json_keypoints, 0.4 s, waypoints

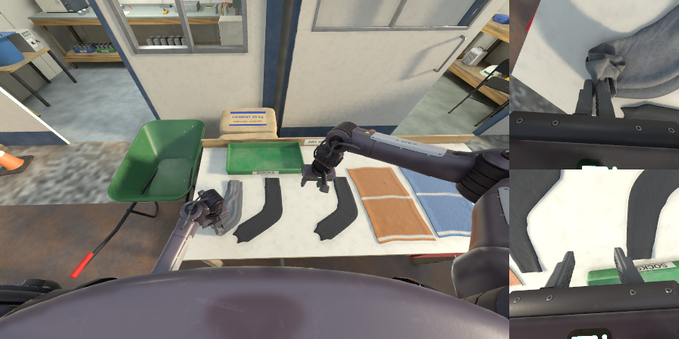R 493 -238 1018, 9 0 -100, 3 100 0, 55. L 365 178 881, -9 15 -98, 55 -82 -17, 5. Base. Head 0 54. Camera 128 -2 1637, 58 0 -81, 0 -100 0
{"right": {"points": [482.6, -237.8, 1137.9, 491.6, -275.3, 1018.2, 494.2, -200.2, 1018.4]}, "left": {"points": [375.9, 160.3, 999.6, 371.4, 167.5, 879.2, 357.7, 188.0, 883.6]}, "base": [0.0, 0.0, 0.000], "head": [-0.001, 0.949]}

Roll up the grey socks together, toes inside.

{"right": {"points": [483.5, -237.4, 1137.5, 492.4, -275.1, 1017.9, 495.1, -199.9, 1018.0]}, "left": {"points": [376.2, 178.0, 999.7, 370.4, 187.2, 879.8, 359.0, 204.2, 883.5]}, "base": [0.7, -16.8, 0.000]}
